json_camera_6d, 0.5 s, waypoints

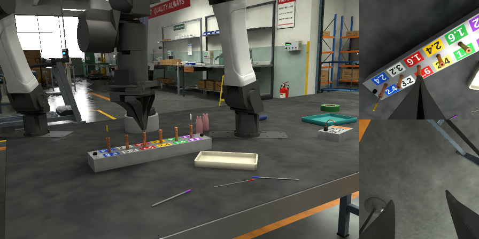R -465 -10 557, -1 98 18, 98 4 -17, 75. L -74 10 642, 2 99 15, 96 2 -27, 0. Camera 208, -3 -98 -20
{"right": {"position": [-0.465, -0.010, 0.557], "rotation": [0.175, -0.171, 0.970, 0.985, 0.042, -0.170], "gripper": 0.075}, "left": {"position": [-0.074, 0.010, 0.642], "rotation": [0.273, -0.148, 0.951, 0.962, 0.022, -0.272], "gripper": 0.000}}

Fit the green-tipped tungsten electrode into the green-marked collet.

{"right": {"position": [-0.465, -0.010, 0.557], "rotation": [0.175, -0.171, 0.970, 0.985, 0.042, -0.170], "gripper": 0.075}, "left": {"position": [-0.075, -0.029, 0.635], "rotation": [0.309, -0.151, 0.939, 0.951, 0.034, -0.308], "gripper": 0.000}}
